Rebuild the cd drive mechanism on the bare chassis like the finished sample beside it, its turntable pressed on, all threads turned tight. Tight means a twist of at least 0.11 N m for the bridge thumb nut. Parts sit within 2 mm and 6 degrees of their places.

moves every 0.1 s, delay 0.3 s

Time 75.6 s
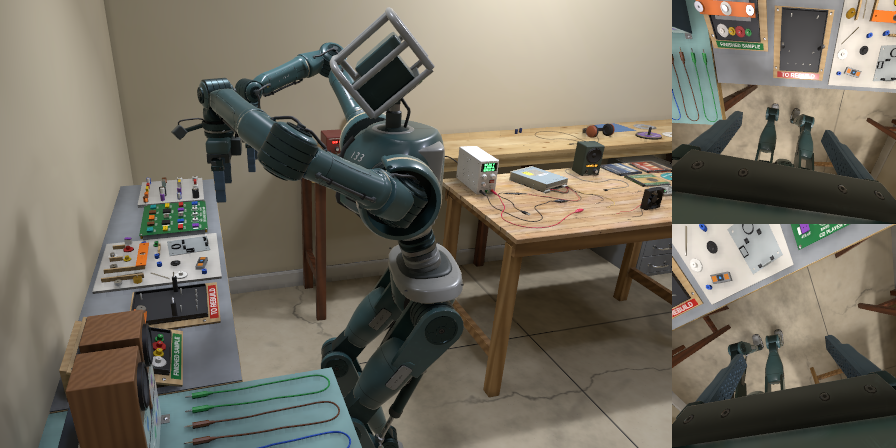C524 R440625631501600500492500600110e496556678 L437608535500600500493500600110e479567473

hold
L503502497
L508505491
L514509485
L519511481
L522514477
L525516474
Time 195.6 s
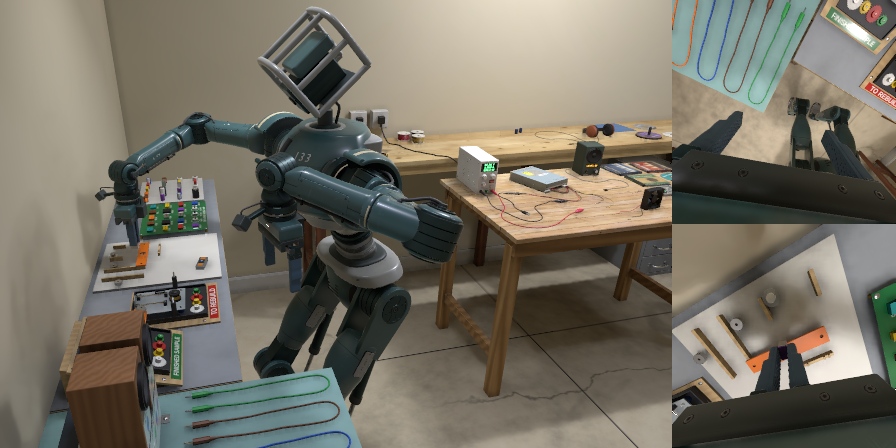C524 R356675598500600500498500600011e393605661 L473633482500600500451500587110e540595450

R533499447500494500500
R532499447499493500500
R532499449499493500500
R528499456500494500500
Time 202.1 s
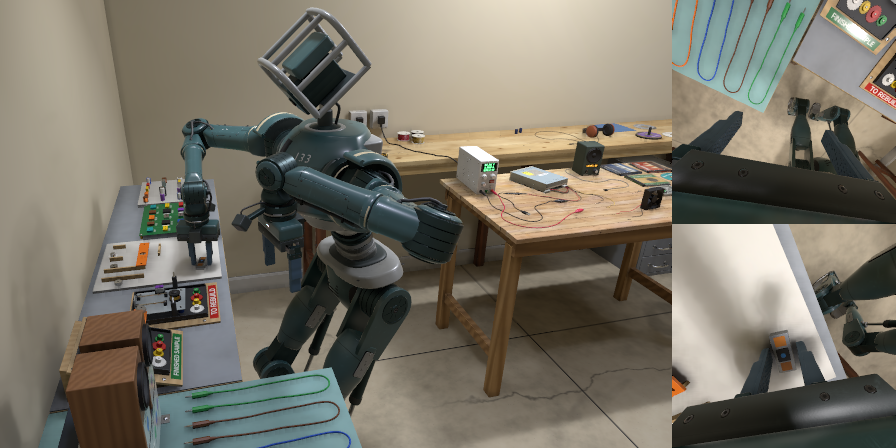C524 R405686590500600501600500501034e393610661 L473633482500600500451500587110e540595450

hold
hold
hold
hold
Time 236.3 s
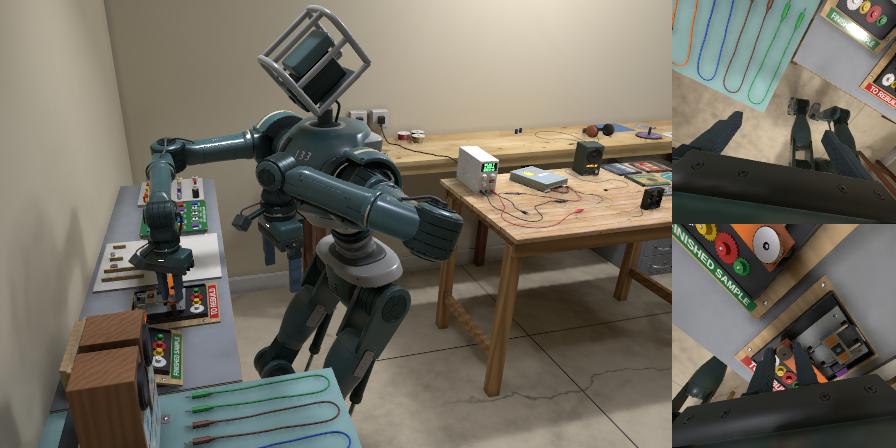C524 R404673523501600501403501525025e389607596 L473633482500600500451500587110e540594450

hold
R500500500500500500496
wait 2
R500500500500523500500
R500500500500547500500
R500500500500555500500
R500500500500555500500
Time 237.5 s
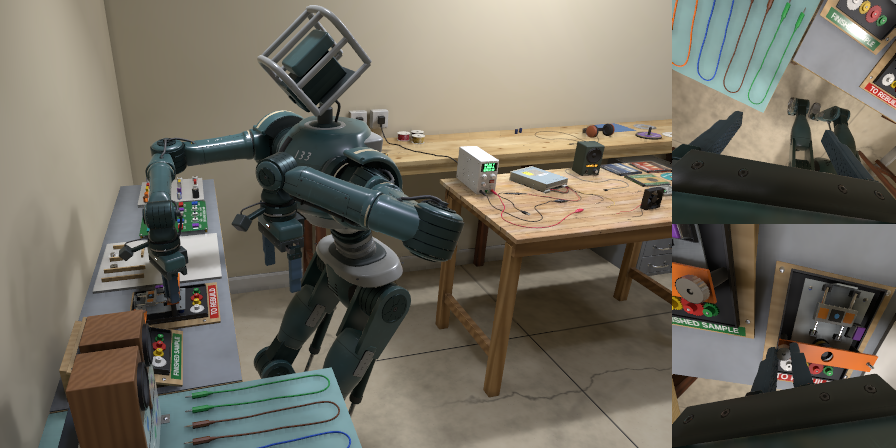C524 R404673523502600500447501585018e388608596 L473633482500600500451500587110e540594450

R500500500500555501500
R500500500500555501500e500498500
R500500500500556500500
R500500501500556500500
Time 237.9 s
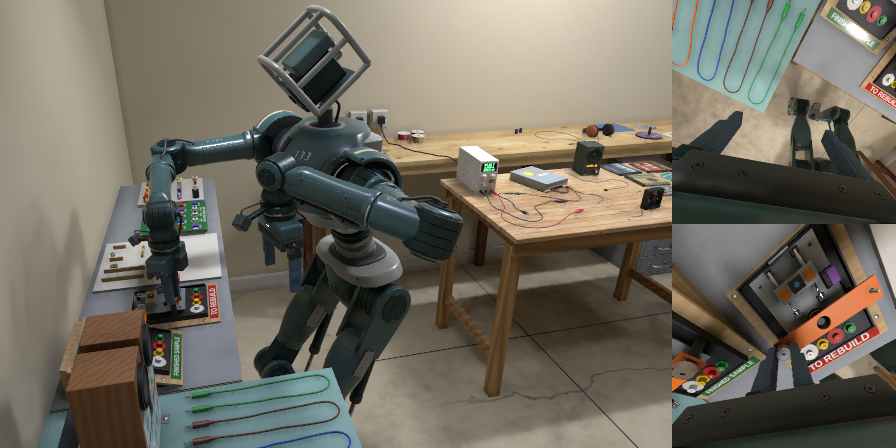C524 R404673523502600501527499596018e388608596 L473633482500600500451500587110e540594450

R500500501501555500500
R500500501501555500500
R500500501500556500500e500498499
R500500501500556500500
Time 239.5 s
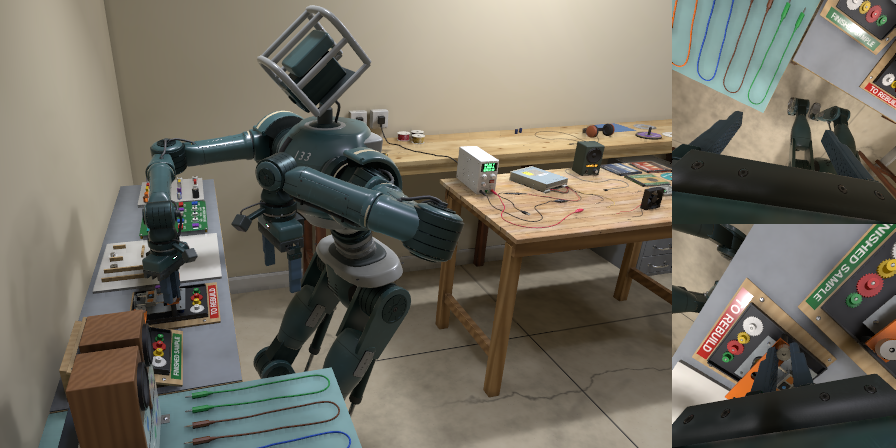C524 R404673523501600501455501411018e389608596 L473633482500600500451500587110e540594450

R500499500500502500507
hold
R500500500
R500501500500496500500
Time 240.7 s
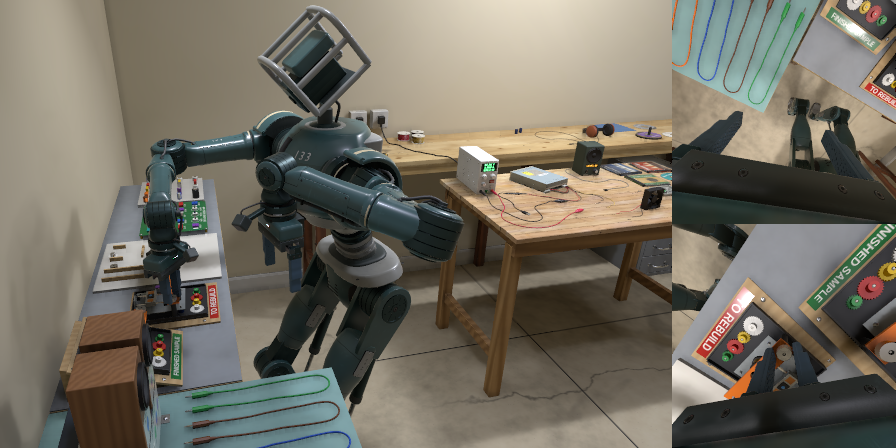C524 R404673523501600501476501403025e389608596 L473633482500600500451500587110e540594450

R500500500499447499500
R500500500499447499500
R500500500500447500500
R500500500500447500500
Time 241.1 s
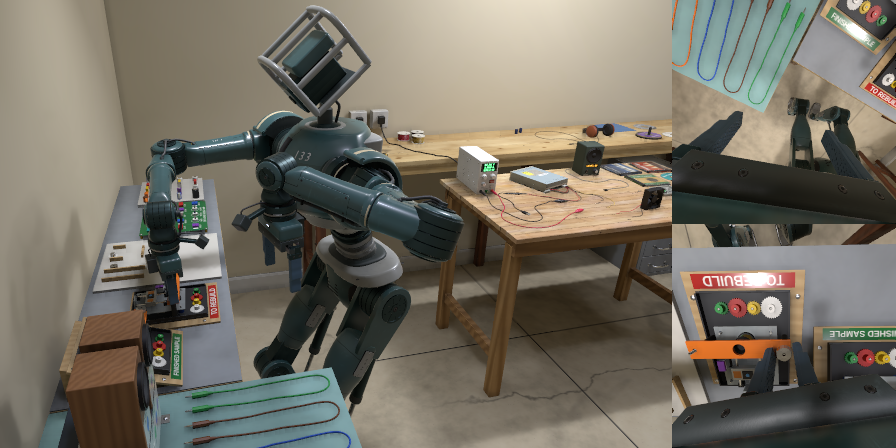C524 R404673523501600501554500416025e389608595 L473633482500600500451500587110e540594450

R500500500500447500500
R499500500500447499500
R500500500500447499500
R500500500499447500500
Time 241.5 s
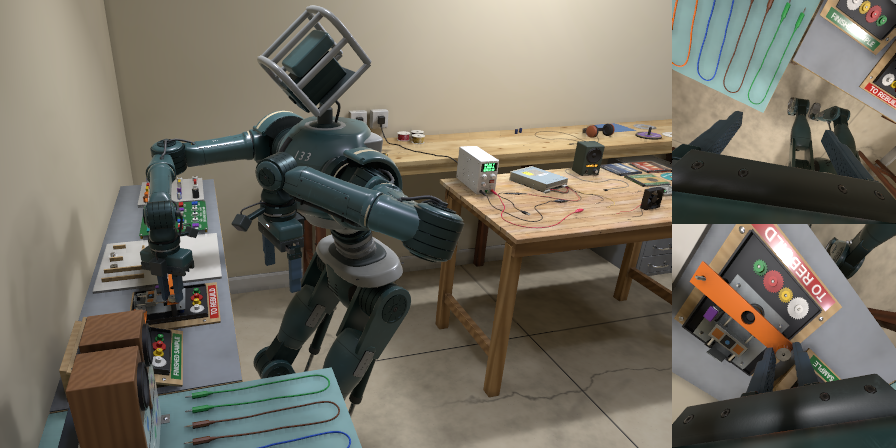C524 R404673523501600501598499480025e389608596 L473633482500600500451500587110e540594450

R500500500499446500500
R500500500500450500500
R500500500500469500500
R500500500500489500500
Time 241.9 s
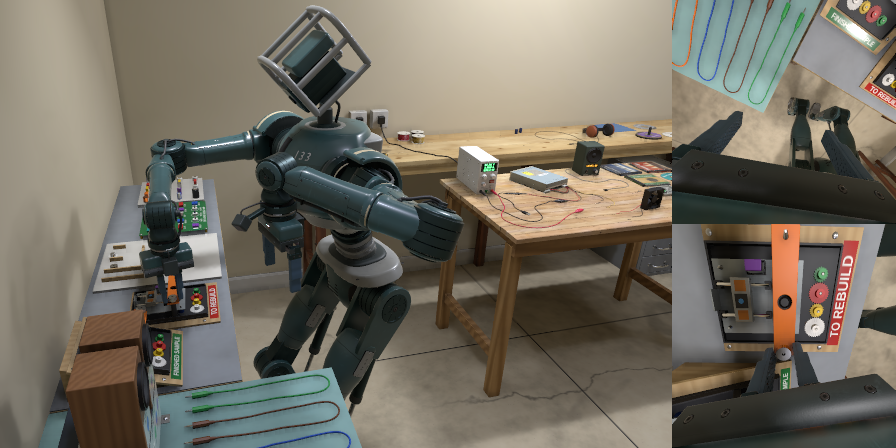C524 R404673523501600501583499556025e388608596 L473633482500600500451500587110e540594450

hold
hold
R500500500500501500485
hold
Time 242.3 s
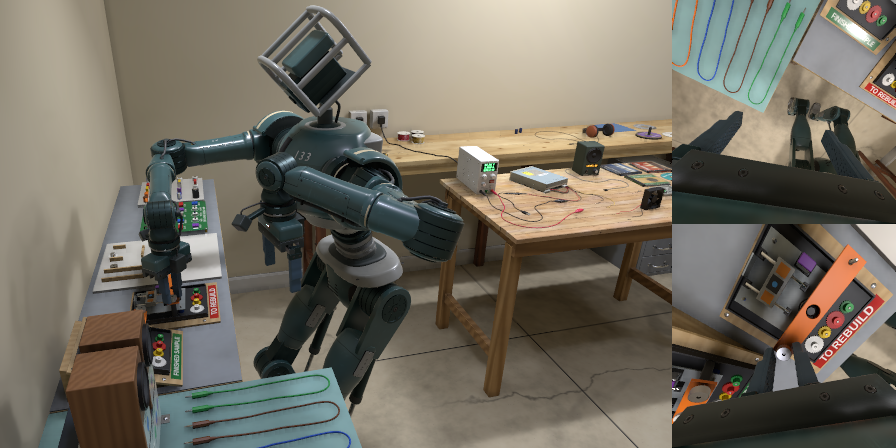C524 R404673523501600500547499588025e388608596 L473633482500600500451500587110e540594450

hold
hold
hold
hold
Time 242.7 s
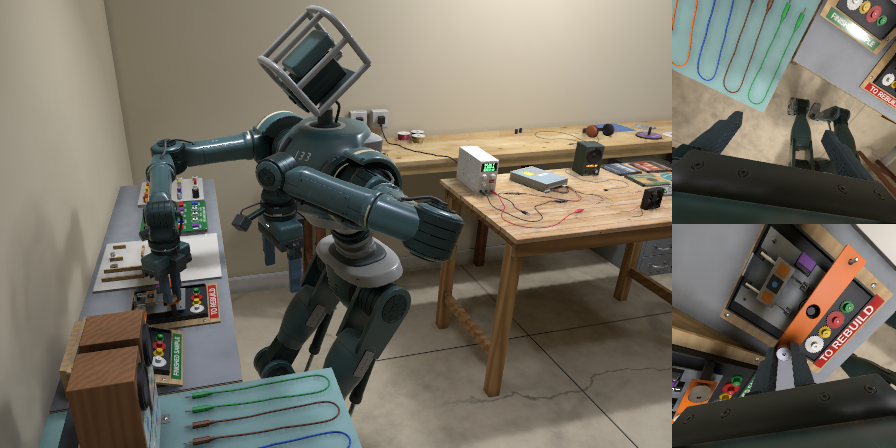C524 R404673523501600500548499588019e388608596 L473633482500600500451500587110e540594450

R500500500500521500500e500498500
R500500500500542500500
R500500500500549500500
R500500500501550500500
R500500500501551500500
R500500500500551500500
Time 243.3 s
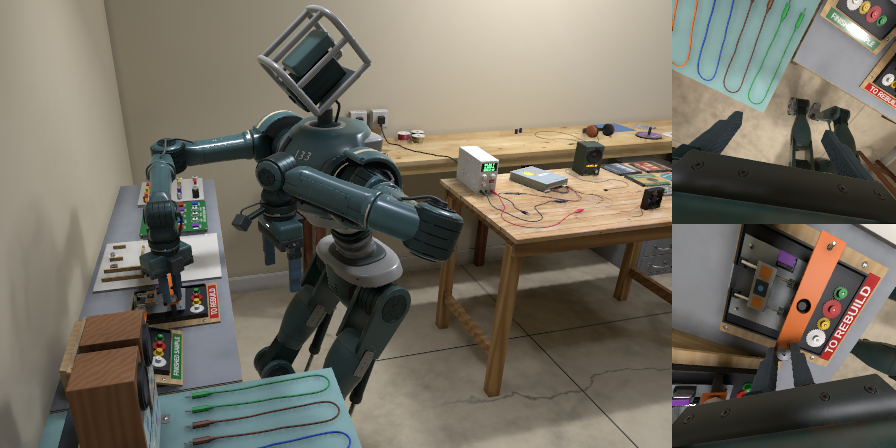C524 R404673523501600500572499569019e388608596 L473633482500600500451500587110e540594450

R500500500500550500500e500496499
R500500500500550500500
R500500500500550501500
R500500500500551501500
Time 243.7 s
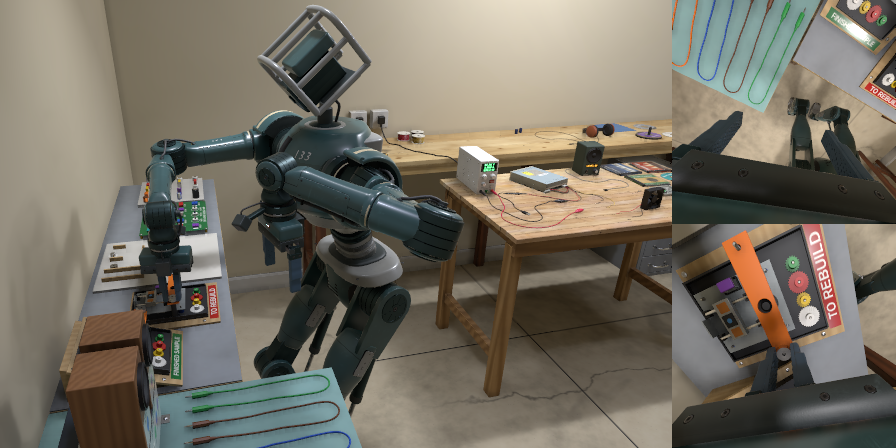C524 R404673523501600501600499500019e389608596 L473633482500600500451500587110e540594450

R500500500500551500500
R500500500501550500500
R500500500501550500500
R500500500500547501500
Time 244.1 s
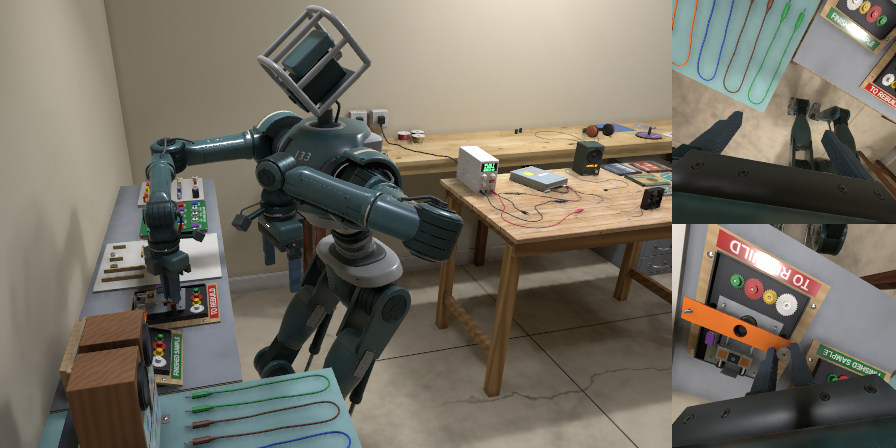C524 R404673523501600500573499431019e388607596 L473633482500600500451500587110e540594450

R500500500500530501500
hold
hold
hold
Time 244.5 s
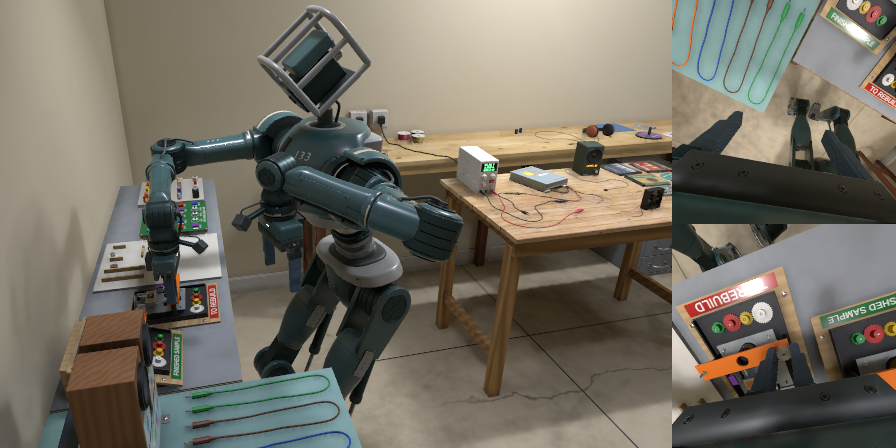C524 R404673523501600500508500400019e388608596 L473633482500600500451500587110e540594450

R500500500500523500500
R500500500500543500500
R500500500500532500500
hold
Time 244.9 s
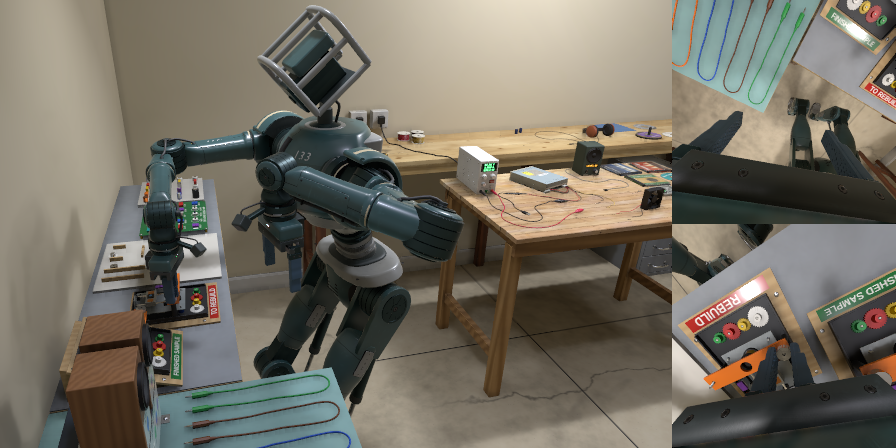C524 R404673523501600500499500400019e388608596 L473633482500600500451500587110e540594450

hold
hold
R500500500500501500510
R500500500500501500508
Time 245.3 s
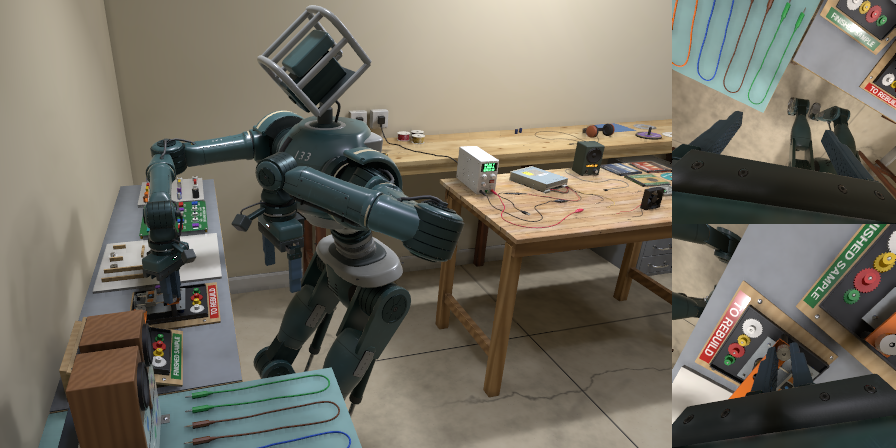C524 R404673523501600500459501409018e388608596 L473633482500600500451500587110e540594450

hold
hold
R500495501500499500500
R499487502500498500500
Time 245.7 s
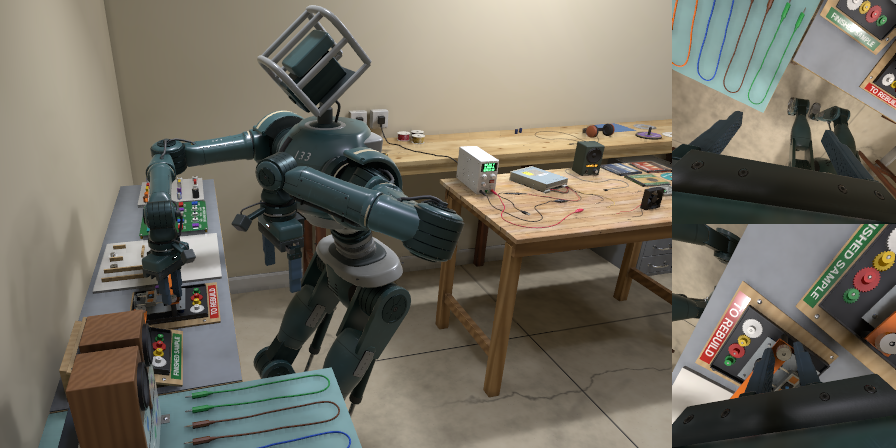C524 R404673523501600500458501409026e388608596 L473633482500600500451500587110e540594450

R491485508500491500500
R480489519500480500500
R471496528500471500504
R467503533501465500500
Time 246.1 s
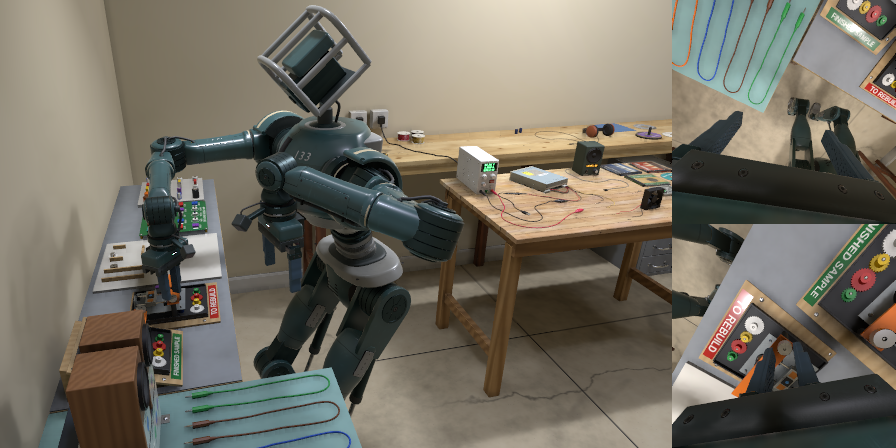C524 R403670524501600500461501408026e388607596 L473633482500600500451500587110e540594450

R465507535501462500500
R464507536500462500500
R464506536500462500500
R464507535500462500500
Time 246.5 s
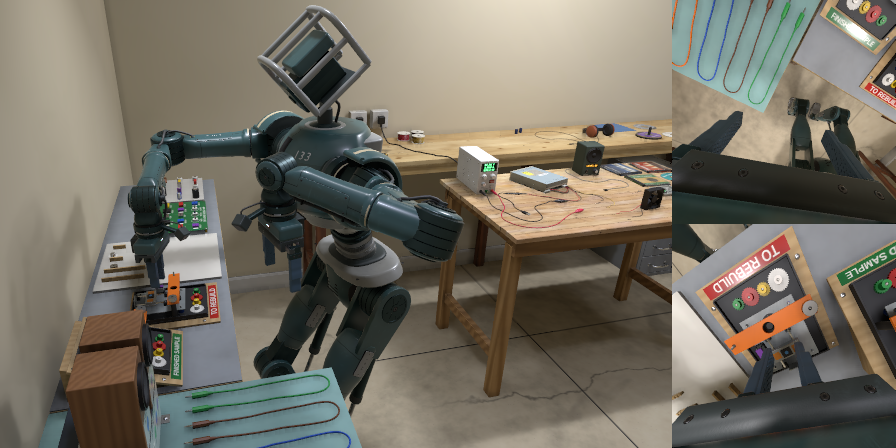C524 R390669536501600501506501400030e385605608 L473633482500600500451500587110e540594450

R464507535500462500500
R465507535500461500500
R465507535500461500500
R465507535500462500500
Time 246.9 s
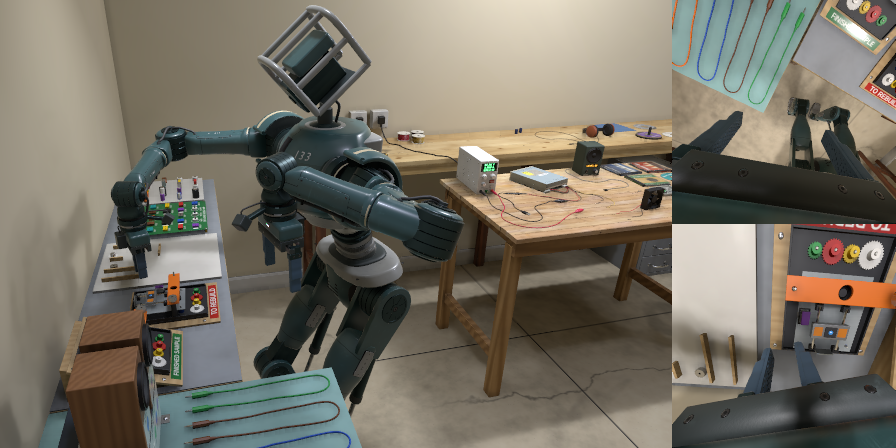C524 R375672552501600500559500419030e383607624 L473633482500600500451500587110e540594450

R465506535500462500500
R466506536501461500500e503498517
R468507534501463500500
R470508531500466500500
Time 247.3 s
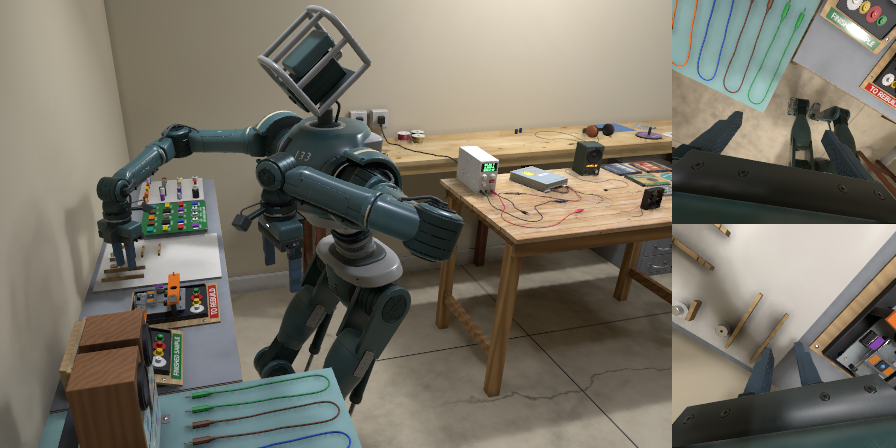C524 R359675567501600500593499464030e384608636 L473633482500600500451500587110e540594450

R477510523500474500500
R488511513500486500500
R496509505500494500500
R498505501
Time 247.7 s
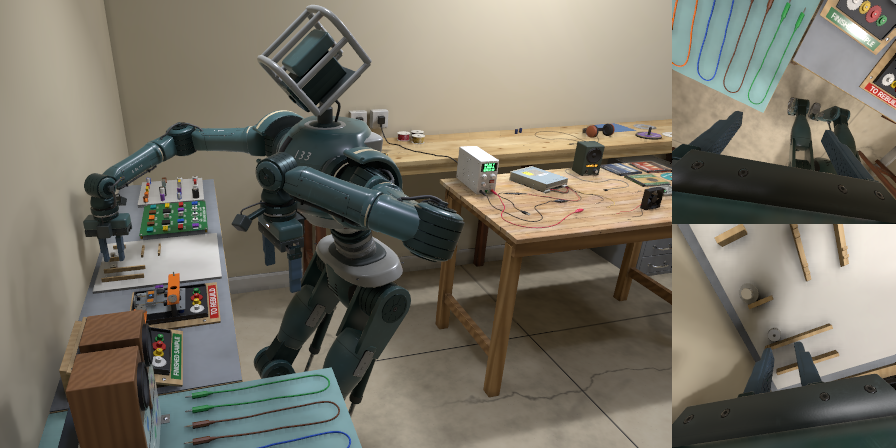C524 R346678582501600500599499515030e386608643 L473633482500600500451500587110e540594450

hold
hold
R501500500
hold
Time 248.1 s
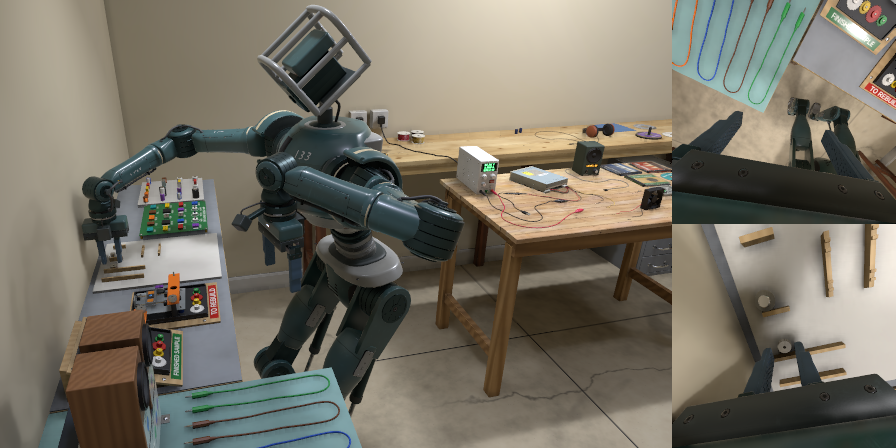C524 R344681584501600500597499524030e386610643 L473633482500600500451500587110e540594450

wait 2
R501505501
R501509501
R501511501
R500510500
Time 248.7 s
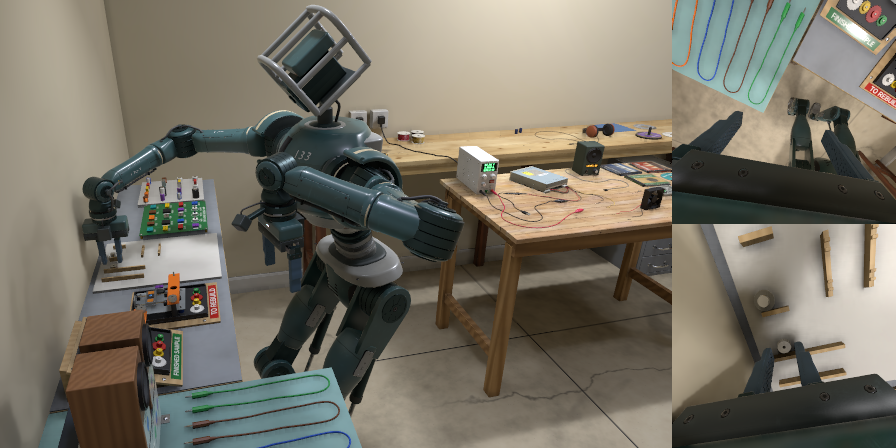C524 R344682584501600500597499524030e386610643 L473633482500600500451500587110e540594450

R500507500
hold
hold
R500500500501500500485
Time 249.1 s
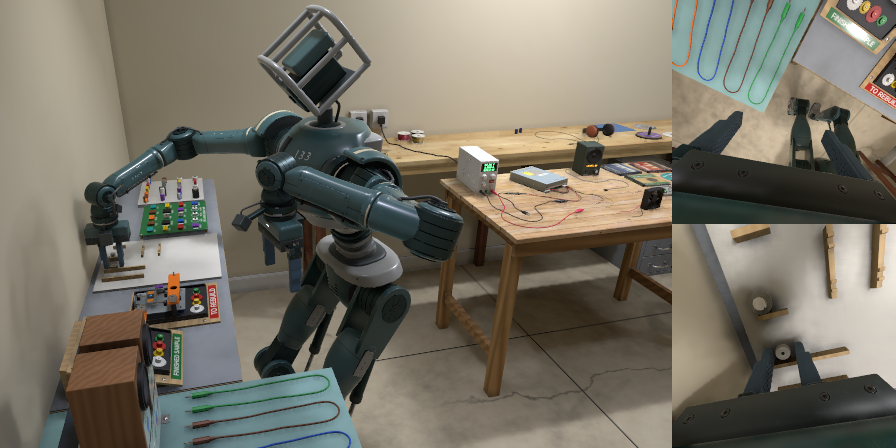C524 R344686584501600500597499524030e386612643 L473633482500600500451500587110e540594450

hold
R500500500500500500500
hold
hold
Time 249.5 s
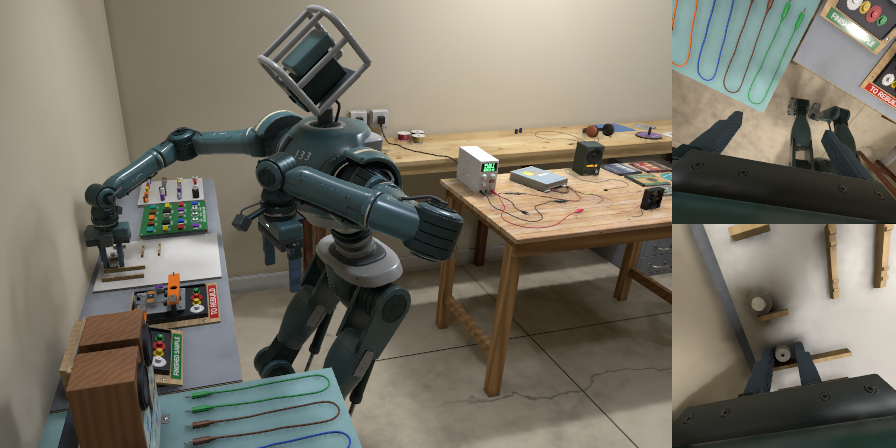C524 R344686584501600501597499524026e386612643 L473633482500600500451500587110e540594450

R500500500500500500495
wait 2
R501491500500499500500
R503483498500496500500
R511481493500484500500
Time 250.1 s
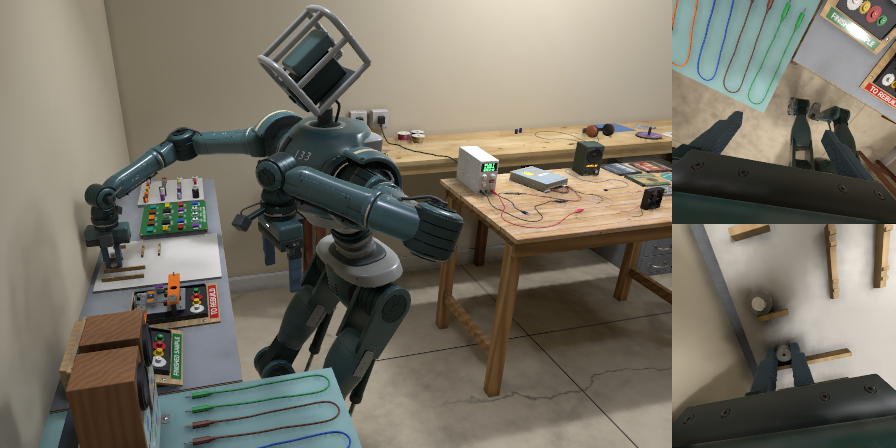C524 R344686584501600501597499524019e386612643 L473633482500600500451500587110e540594450

R519484489500472500500
R523488486500466500500
R525491485500464500500
R526493485500463499500
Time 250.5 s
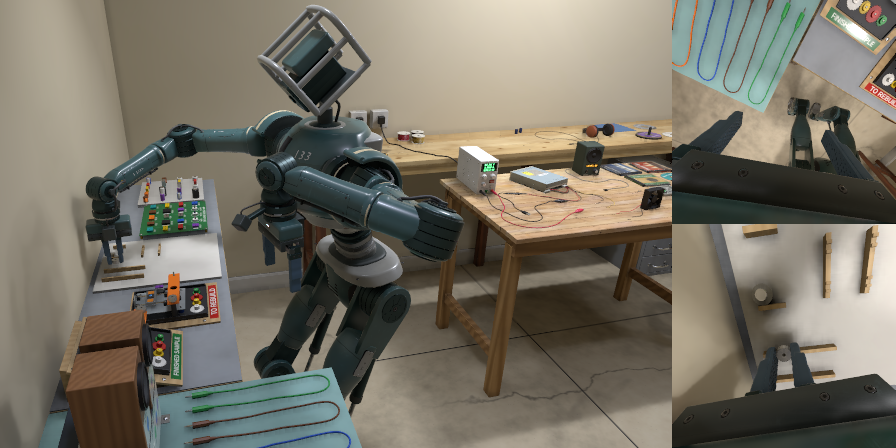C524 R348680582501600501592499540019e386610644 L473633482500600500451500587110e540594450

R526493485500462499500e499495497
R526493484500462500500e498492494
R525493484500463500500e498494493
R525493485500463499500
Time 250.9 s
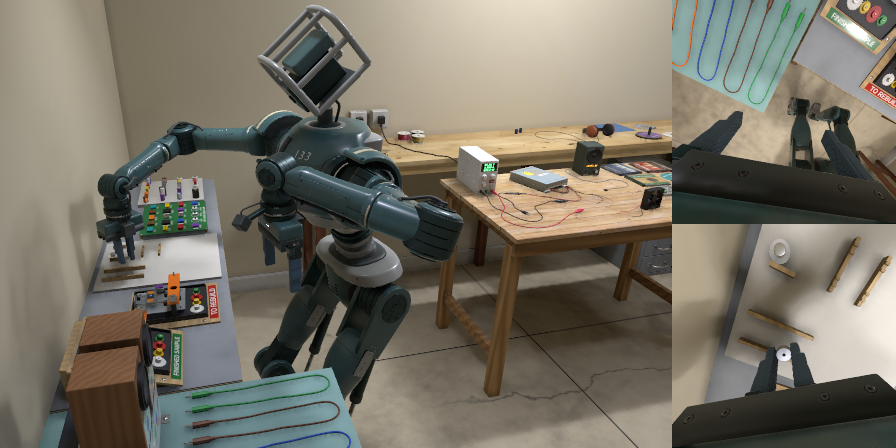C524 R358676576500600501557499582019e386608644 L473633482500600500451500587110e540594450

R526492484500463499500
R526493484500463500500
R526493485500463500500
R526493485500463499500
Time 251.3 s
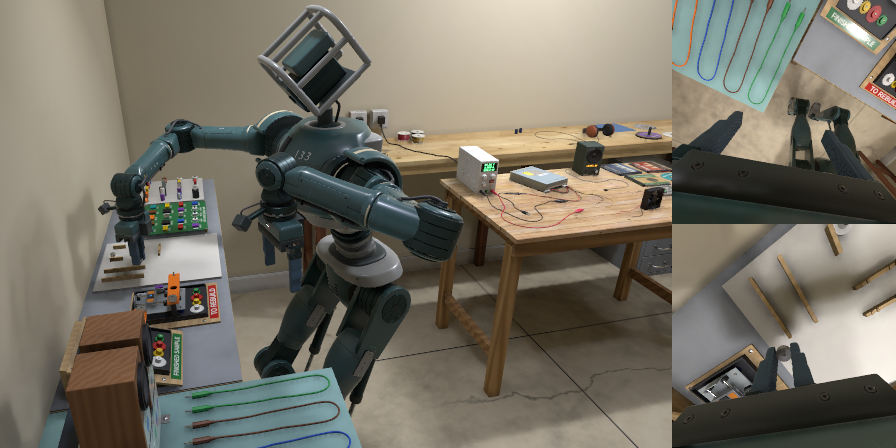C524 R369673569500600500503500600019e385606642 L473633482500600500451500587110e540594450

R526493484500463499500
R526493484500463499500
R526493485500463500500
R525494485500463500500
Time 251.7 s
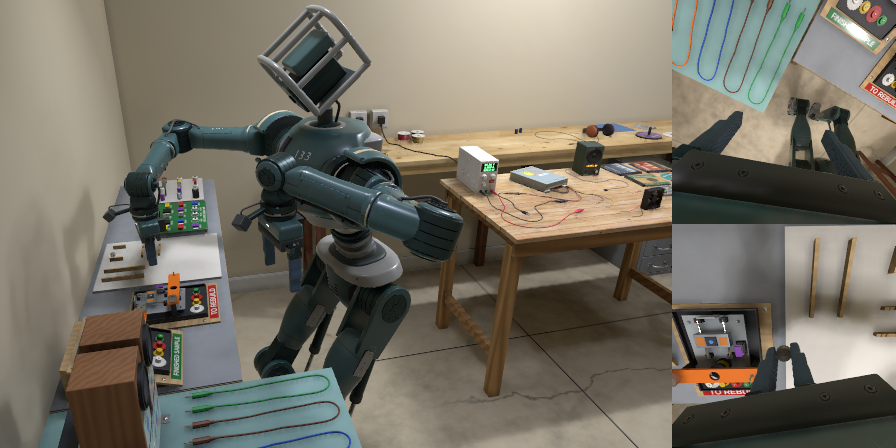C524 R381670562500600500449500586019e385605637 L473633482500600500451500587110e540594450

R524496486500465499500e499495482
R518501490500475499500
R510506494500485500500
R504506498
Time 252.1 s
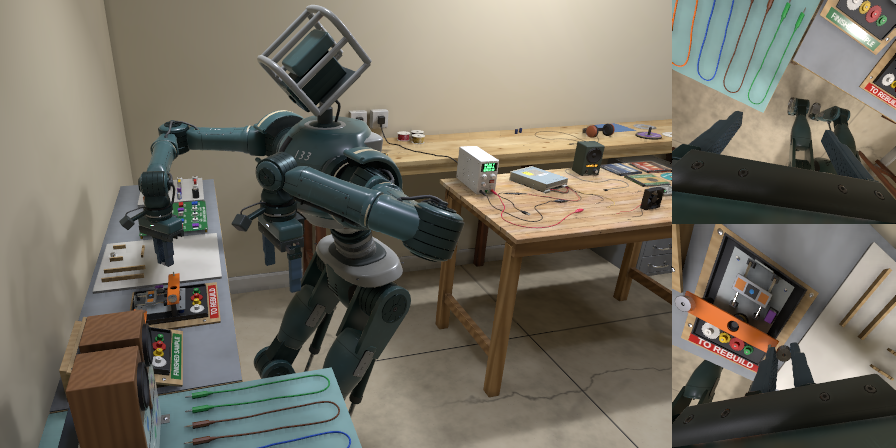C524 R392667556501600500411500546019e384604631 L473633482500600500451500587110e540594450

R501503499
R500501500500500500500
hold
hold
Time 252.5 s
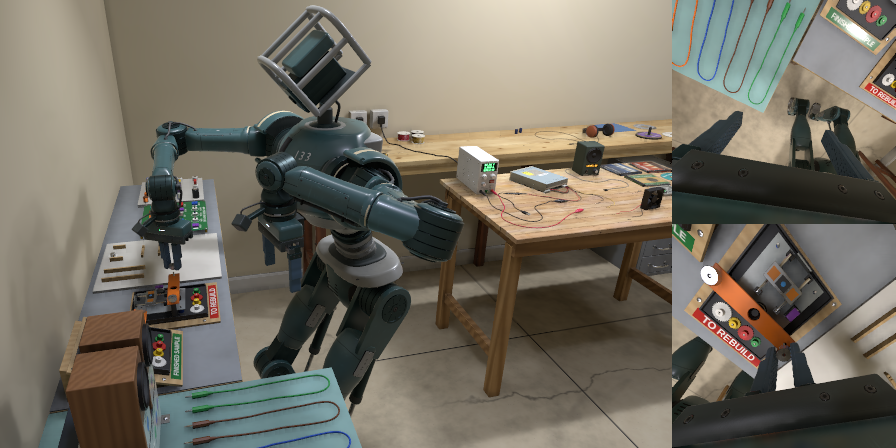C524 R396669553501600500404501527019e383604626 L473633482500600500451500587110e540594450

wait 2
R499500500
R499501500
R499502501
R500503501
R500504500
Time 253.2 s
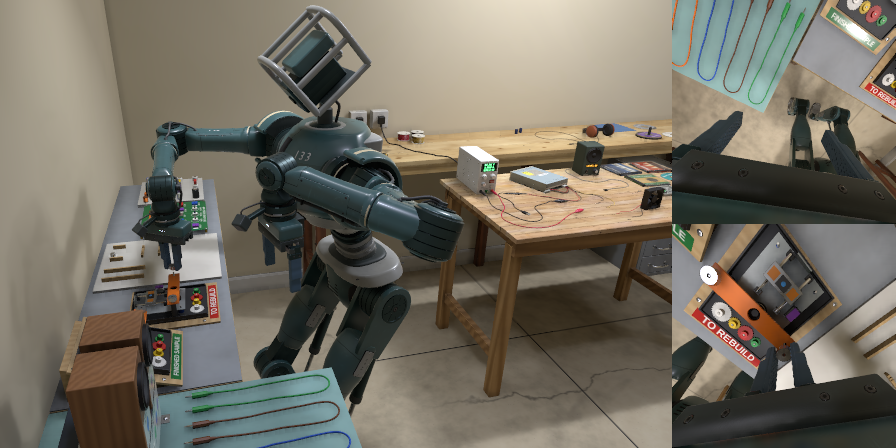C524 R396669553501600500404501527019e383604626 L473633482500600500451500587110e540594450

R500505500
R500505500
R500505500
R500505500
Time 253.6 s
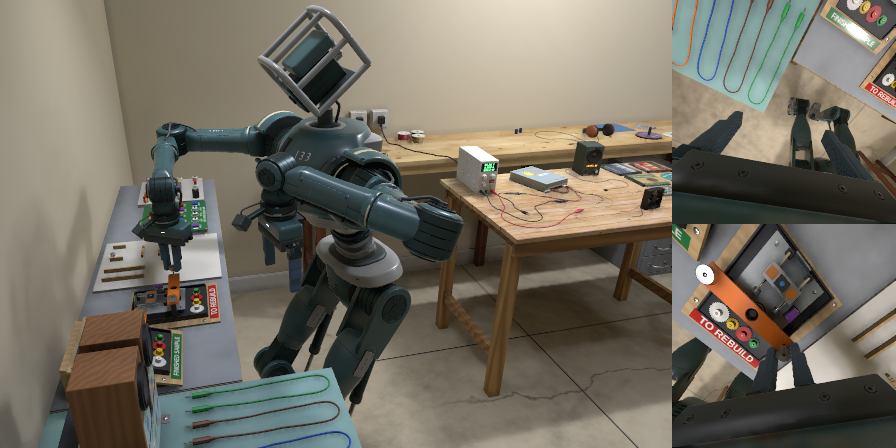C524 R396670554501600500404501527019e383605627 L473633482500600500451500587110e540594450

R500505500
hold
R500501500
hold
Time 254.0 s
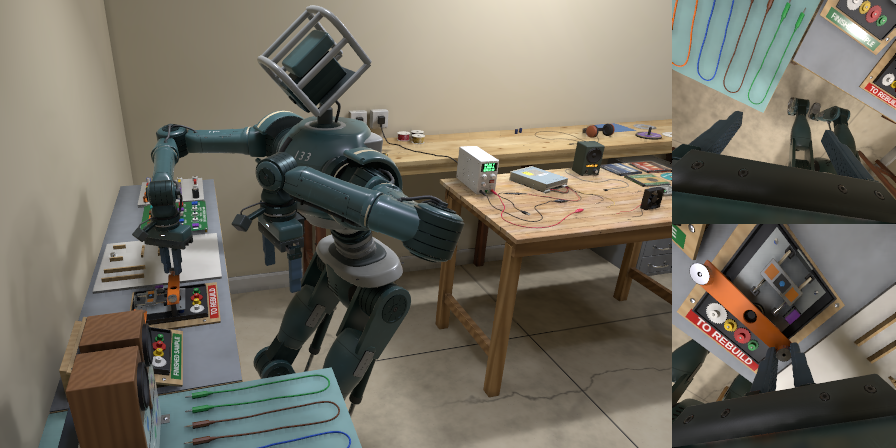C524 R396672554501600500404501527019e383606626 L473633482500600500451500587110e540594450

hold
R500501500500523500500
R500501500500546501500
R500500500500554500500
R500500500500555500500
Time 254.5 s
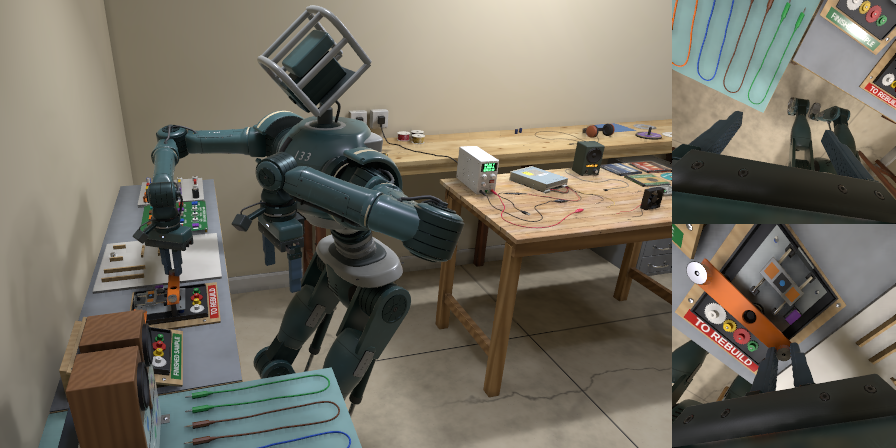C524 R396673554501600501404501527019e383606626 L473633482500600500451500587110e540594450

R500500500500556500500e500500500
R500500500500556500500
R500500501500555500500
R500500501500555500500
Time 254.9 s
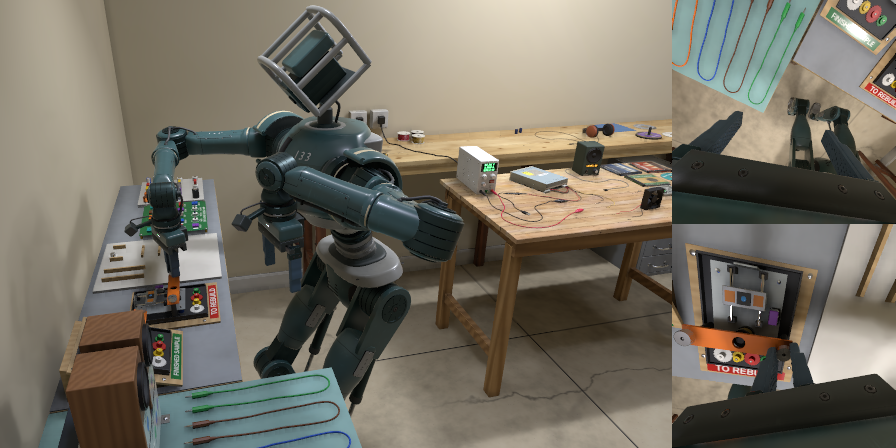C524 R396673553501600500448500586018e383608626 L473633482500600500451500587110e540594450

R500500501500555500500
R500500501500556500500e500498500
R500500501500556500500
R500500501501555500500
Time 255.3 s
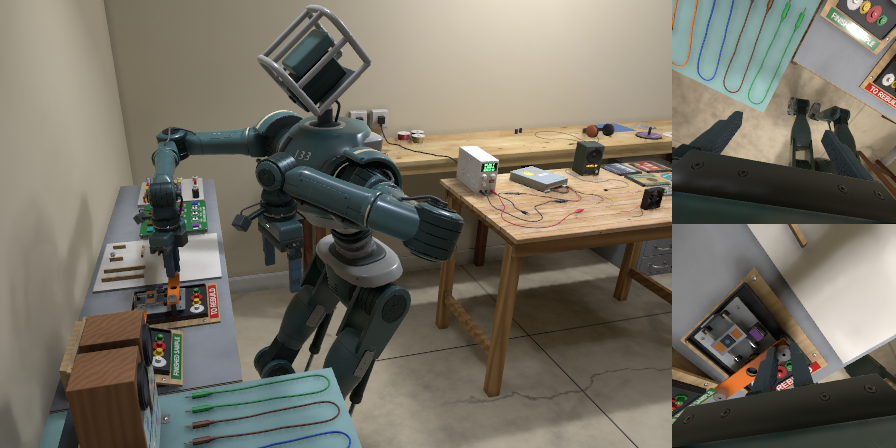C524 R396673553501600500529500596018e383608627 L473633482500600500451500587110e540594450

R500500501501555500500
R500500501500556500500
R500500501500556500500
R500500501501555500500
